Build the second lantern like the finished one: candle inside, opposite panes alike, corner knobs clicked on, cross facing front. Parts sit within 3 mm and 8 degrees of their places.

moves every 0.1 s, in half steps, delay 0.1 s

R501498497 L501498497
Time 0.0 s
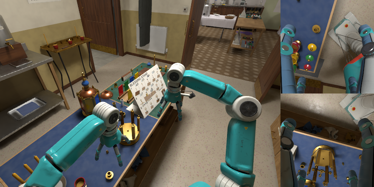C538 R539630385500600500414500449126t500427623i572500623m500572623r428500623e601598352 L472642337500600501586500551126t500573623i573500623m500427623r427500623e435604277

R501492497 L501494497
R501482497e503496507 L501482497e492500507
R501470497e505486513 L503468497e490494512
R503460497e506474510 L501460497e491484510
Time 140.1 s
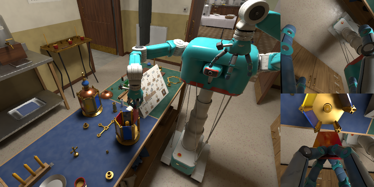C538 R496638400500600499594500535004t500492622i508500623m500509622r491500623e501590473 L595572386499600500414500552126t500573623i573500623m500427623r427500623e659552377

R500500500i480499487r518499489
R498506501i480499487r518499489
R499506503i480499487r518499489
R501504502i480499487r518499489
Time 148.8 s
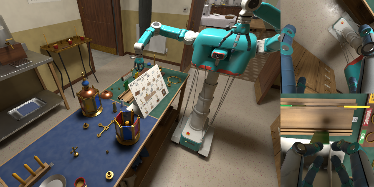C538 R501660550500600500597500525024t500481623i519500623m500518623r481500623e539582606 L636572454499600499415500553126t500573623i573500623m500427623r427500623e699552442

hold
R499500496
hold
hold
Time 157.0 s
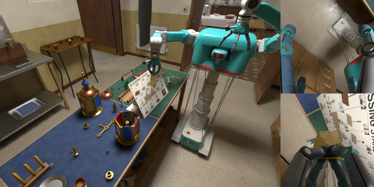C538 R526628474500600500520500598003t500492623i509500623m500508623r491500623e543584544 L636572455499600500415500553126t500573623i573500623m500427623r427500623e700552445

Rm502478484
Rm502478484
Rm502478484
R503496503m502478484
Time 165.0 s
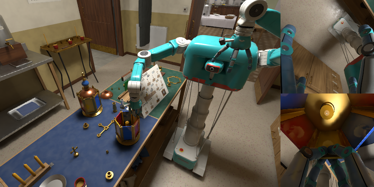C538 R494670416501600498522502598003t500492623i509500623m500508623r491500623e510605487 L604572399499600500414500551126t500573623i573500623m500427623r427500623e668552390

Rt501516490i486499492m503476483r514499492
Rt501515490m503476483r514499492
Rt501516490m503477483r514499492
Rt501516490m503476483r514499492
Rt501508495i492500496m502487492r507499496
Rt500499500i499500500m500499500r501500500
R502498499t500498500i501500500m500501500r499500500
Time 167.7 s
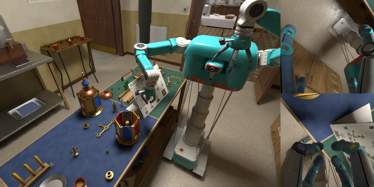C538 R515659437494599513531490595024t500482623i519500623m500519623r481500623e503596501 L604572399499600500414500551126t500573623i573500623m500427623r427500623e668552390

hold
B496500500
B489500500
B482500500
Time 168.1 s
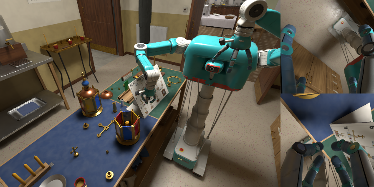C538 R516659439494599513531490595024t500482623i519500623m500519623r481500623e504596503 L605573400499600500414500551126t500573623i573500623m500427623r427500623e669552392

B474500500
B467500500
B460500500
B453500500
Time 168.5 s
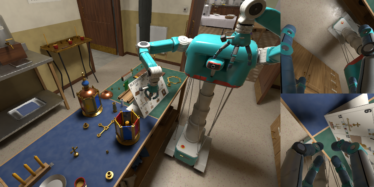C538 R523659451494599513531490595024t500482623i519500623m500519623r481500623e511596515 L612572413499600500414500552126t500573623i573500623m500427623r427500623e676552404

B447500500
B443500500
B437500500
B434500499
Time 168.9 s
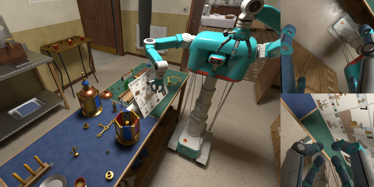C538 R536659473494599513531490595024t500482623i519500623m500519623r481500623e524596537 L625572434499600500414500552126t500573623i573500623m500427623r427500623e689552426

B431500499
B429500499
B428500499
B428500499
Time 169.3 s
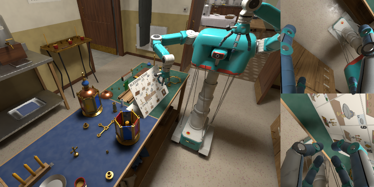C538 R552659499494599513531490595024t500482623i519500623m500519623r481500623e540596563 L641572461499600500414500552126t500573623i573500623m500427623r427500623e705552452

B430500499
B431500498
B434500498
B438500499
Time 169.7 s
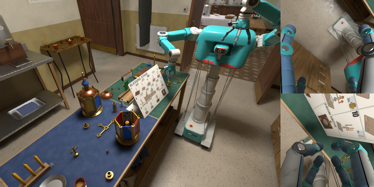C538 R567659525494599513531490595024t500482623i519500623m500519623r481500623e556596589 L656572487499600500415500552126t500573623i573500623m500427623r427500623e720552477

B442500499
B446500499
B452500499
B459500499
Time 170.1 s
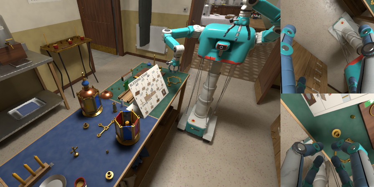C538 R579659545494599512531490594024t500482623i519500623m500519623r481500623e568596609 L668572507499600500415500552126t500573623i573500623m500427623r427500623e732552497

B466500499
B473500499
B480500499
B488500499
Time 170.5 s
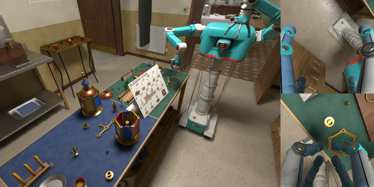C538 R586659556494599512531490594024t500482623i519500623m500519623r481500623e574596620 L675572517499600499415500552126t500573623i573500623m500427623r427500623e738552508

hold
hold
R508512505 B500500500
R520526518
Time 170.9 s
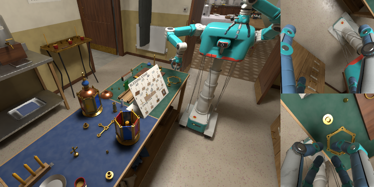C538 R586659557494599513531490594024t500482623i519500623m500519623r481500623e575596621 L675572518499600500415500552126t500573623i573500623m500427623r427500623e739552509

R534542532
R540558538
R543572539
R545576538
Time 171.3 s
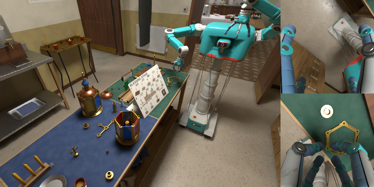C538 R595673565494599513532490594024t500482623i519500623m500519623r481500623e574602625 L675572518499600500415500552126t500573623i573500623m500427623r427500623e739552509

R545580538
R540582536
R532584528
R522576519
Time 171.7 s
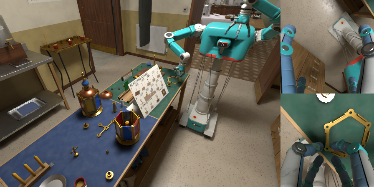C538 R603691572494599513531490594024t500482623i519500623m500519623r481500623e576613626 L675572518499600500415500552126t500573623i573500623m500427623r427500623e739552509

R513560512500502500500
R507538506
R503518503
hold
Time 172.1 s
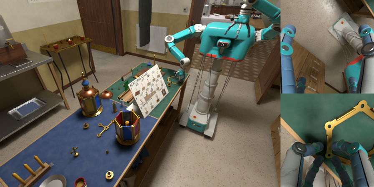C538 R605701574494599513532489594024t500482623i519500623m500519623r481500623e577618626 L675572518499600500415500552126t500573623i573500623m500427623r427500623e739552509

hold
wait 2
R500510504498500501500
R498524507
R498528507497500499500
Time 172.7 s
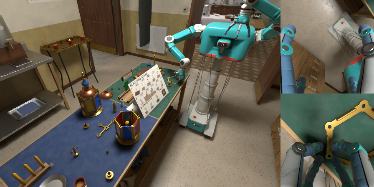C538 R604703574494599512532490594024t500482623i519500623m500519623r481500623e578620627 L675572518499600500415500552126t500573623i573500623m500427623r427500623e739552509

R500522504
R501518502
R502514499
R501508502
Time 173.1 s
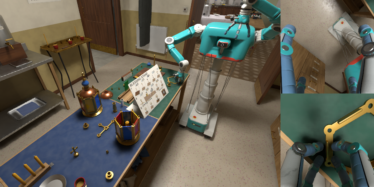C538 R604707575495599511532491594024t500482623i519500623m500519623r481500623e578622627 L675572518499600500415500552126t500573623i573500623m500427623r427500623e739552509

hold
R501498502
hold
hold
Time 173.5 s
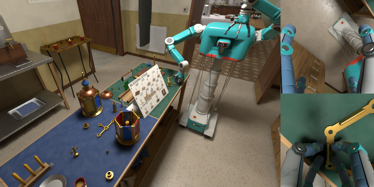C538 R604709575495599511532491594024t500482623i519500623m500519623r481500623e579623627 L675572518499600500415500552126t500573623i573500623m500427623r427500623e739552509

hold
Rt500504500i496500500m500495500r505500500
R501496502
Rt500505500i496500500m500495500r505500500
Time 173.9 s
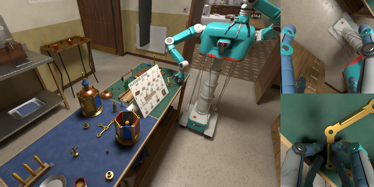C538 R604709575495599511532491594021t500484623i518500623m500517623r483500623e579623627 L675572518499600500415500552126t500573623i573500623m500427623r427500623e739552509

Rt500505500i496500500m500495500r505500500
Rt500504500i496500500m500495500r505500500
Rt500505500i495500500m500495500r505500500
Rt500505500i495500500m500500499r506500500
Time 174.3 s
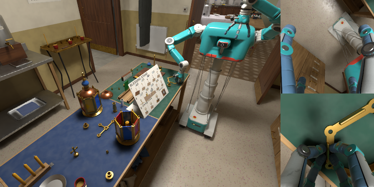C538 R604709575495599511532491594010t500489623i513500623m500513624r489500623e579623627 L675572518499600500415500552126t500573623i573500623m500427623r427500623e739552509

Rt500505500i499500500r506500500
Rt500505497i491500495m500489495r509500495
Rt500517488i473500481m500471481r526500480
Rt500525478i463500466m500461466r535500465
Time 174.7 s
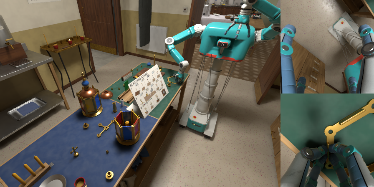C538 R604709575495599511532491594006t500492623i511500623m500511623r492500624e579623627 L675572518499600500415500552126t500573623i573500623m500427623r427500623e739552509

Rt500525478i464500466m500463466r536500464
R501490502t500520484i470500475m500468474r531500472
R501478502t500520485m500469475
R500462500
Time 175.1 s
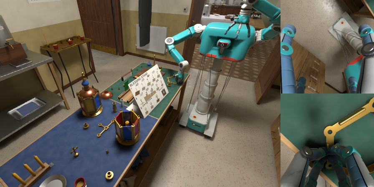C538 R604708575495599511532491594002t500494621i509500622m500509622r493500623e578622627 L675572518499600500415500552126t500573623i573500623m500427623r427500623e739552509

R498444501501504502500m500468474
R497420499501510502500t500522482i467500470m500465469r534500466e484452504
R493400498500516500500t500525479i464500465m500462464r537500461
R489390498500520500500t500527476i462500461m500460459r539500456
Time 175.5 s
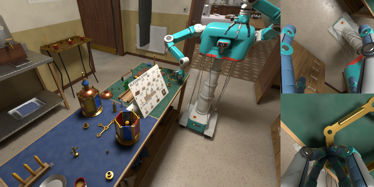C538 R604697574495599511536492593002t500494621i509500622m500509622r493500623e576616629 L675572518499600500415500552126t500573623i573500623m500427623r427500623e739552509

R489386498498522501500
R488386496498524501500
R489388498500526500500
R489388498500526500500
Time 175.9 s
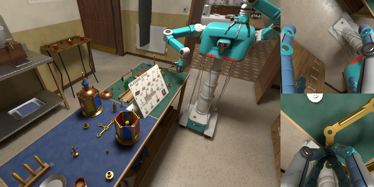C538 R601671573497600509552494585002t500494621i509500622m500509622r493500623e572600633 L675572518499600500415500552126t500573623i573500623m500427623r427500623e739552509

R489394498500524500500
R490410497500520500500
R493434498500514500500
R496460500500508500500
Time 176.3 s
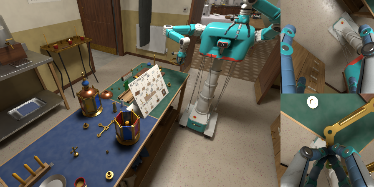C538 R598650573499600509566494575002t500494621i509500622m500509622r493500623e572591636 L675572518499600500415500552126t500573623i573500623m500427623r427500623e739552509

hold
R501494502
R503496501503500501500m500461460r539500455
hold
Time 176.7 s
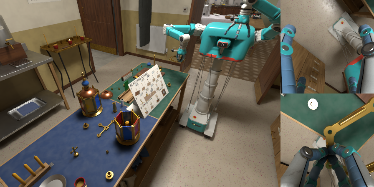C538 R598648573499600508567495574002t500494621i509500622m500509622r493500623e572590636 L675572518499600500415500552126t500573623i573500623m500427623r427500623e739552509

hold
R501496502 B501500500
R501496502502500499500 B505500500
B510500500
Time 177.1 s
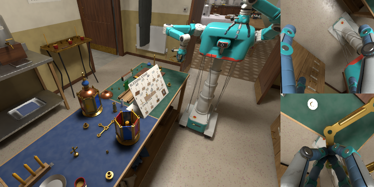C538 R598648572498600509567494574002t500494621i509500622m500509622r493500623e572590635 L675572518499600500415500552126t500573623i573500623m500427623r427500623e739552509

B516500500
B521500501
B526500501
Rt500526477r539501454 B532500501
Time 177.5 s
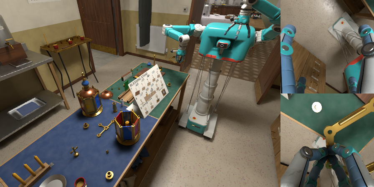C538 R594648567499600509567494574002t500494621i509500622m500509622r493500623e569590630 L672572513499600500415500552126t500573623i573500623m500427623r427500623e735552503

B537500502
B542500502
B546500502
B550500502
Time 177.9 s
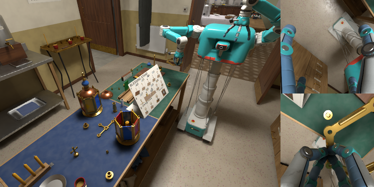C538 R585648551499600509567494574002t500494621i509500622m500509622r493500623e558590611 L662572497499600500415500552126t500573623i573500623m500427623r427500623e725552485

B555500502
B558501502
B561501502
B565501500
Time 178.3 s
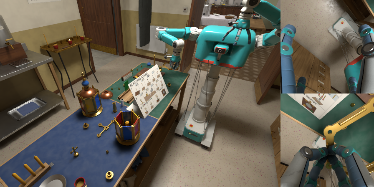C538 R574648532499600509567494574002t500494621i509500622m500509622r493500623e548590595 L652572479499600500414500551126t500573623i573500623m500427623r427500623e716552470

Ri463501462r539501453 B568501499
B569501500
B571501500
B573501499
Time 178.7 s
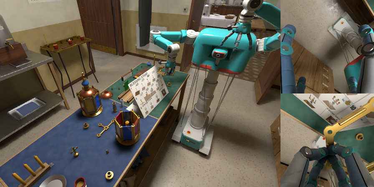C538 R557648502499600509566494575002t500494621i509500622m500509622r493500623e529590561 L636572450499600500414500550126t500573623i573500623m500427623r427500623e698552438

B573500499
B574500499
B575500500
B574500501
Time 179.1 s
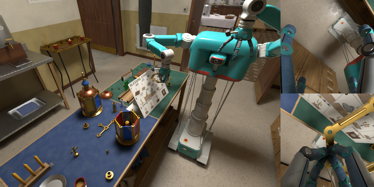C538 R544648478499600509566494575002t500494621i509500622m500509622r493500623e517590541 L622572426499600499414500550126t500573623i573500623m500427623r427500623e686552418

Rt500526478i463501462m499461461r539501452 B573500502
B572501502
B571501502
B568501500
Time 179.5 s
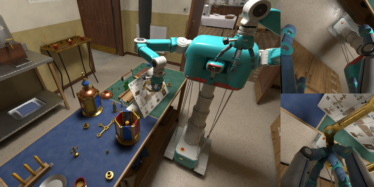C538 R526648446499600509565494576002t500494621i509500622m500509622r493500623e496590505 L605572394499600500413500550126t500573623i573500623m500427623r427500623e667552383

B566501499
B564501500
B560501499
B557501498
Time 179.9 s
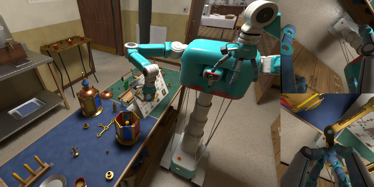C538 R512648420499600509565494576002t500494621i509500622m500509622r493500623e482590480 L591572369499600500413500549126t500573623i573500623m500427623r427500623e654552359

Ri463501462m499461461r539501451 B553500498
B548500497
B544500497
B541500498
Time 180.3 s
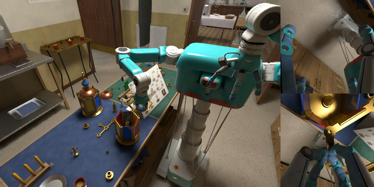C538 R501648401499600509564494576002t500494621i509500622m500509622r493500623e472590461 L581572350499600500413500549126t500573623i573500623m500427623r427500623e644552341

B536500498
B530500498
B525500497
B519500497
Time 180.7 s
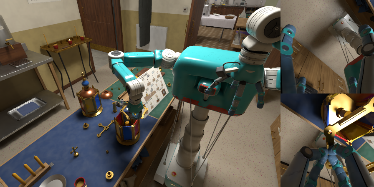C538 R494648387499600509564494576002t500494621i509500622m500509622r493500623e465590448 L573572336499600500413500548126t500573623i573500623m500427623r427500623e637552329

B514500497
Ri463501462m499461461r539501450 B509500497
hold
hold
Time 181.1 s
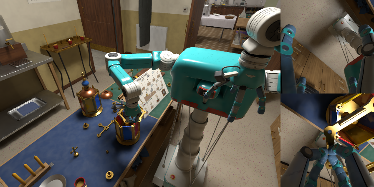C538 R491648383499600509565494576002t500494621i509500622m500509622r493500623e463590445 L570572331499600500413500549126t500573623i573500623m500427623r427500623e635552325

hold
Rt499525479i463501462m499461461r540501450
Rt499525479i463501463m499461461r540501450
Rt499525479i463501462m499461461r540501449
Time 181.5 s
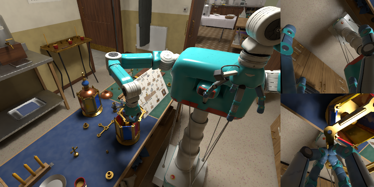C538 R491648384499600509565494576002t500494621i509500622m500509622r493500623e463591445 L570572332499600500413500549126t500573623i573500623m500427623r427500623e635552325

Rt499525479i463501462m499461461r540501449
Rt499525479i463501462m499461461r540501449
Rt499525479i463501462m499461461r540501449
Rt499525479i463501462m499461461r540501449
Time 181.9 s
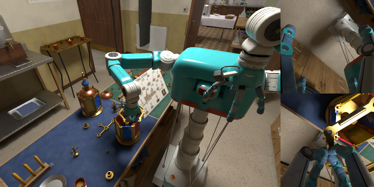C538 R491648384499600509565494576002t500494621i509500622m500509622r493500623e463591446 L571572332499600500413500549126t500573623i573500623m500427623r427500623e635552325

R499498503t499525479i463501462m499461461r540501449 B500500500
R489506511501502497500t499525479i463501463m499461461r540501449
R477518519500502496500t499525479i463501463m499461461r540501449
R465532526500504496500t499525479i463501462m499461461r540501448
